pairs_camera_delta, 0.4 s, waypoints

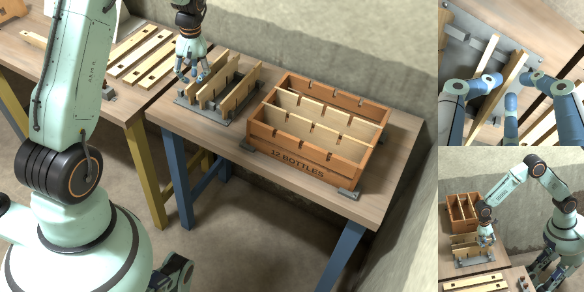R -79 -211 1135, 0 68 73, -84 -40 37, 26, tips 0 -21 146, 18 11 147, -18 10 147. Base. Camera 822, -3 -65 -76

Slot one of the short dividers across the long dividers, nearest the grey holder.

position x=+1 y=+13 z=+15 rotation rx=+0.1 ry=+0.1 rz=+0.0 grip=-16 thumb thumb_x=+0 thumb_y=+9 thumb_z=+0 index index_x=-8 index_y=-5 index_z=+0 middle middle_x=+7 middle_y=-4 middle_z=+0 | base forward=-1 left=+0 turn_left=+0.0
